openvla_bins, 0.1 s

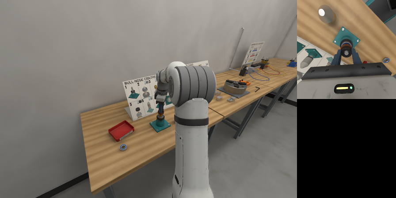R 83 67 772, 0 85 53, -32 50 -80, 32. Camera 609, 0 -85 -53

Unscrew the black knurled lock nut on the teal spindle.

128 128 128 129 90 106 0
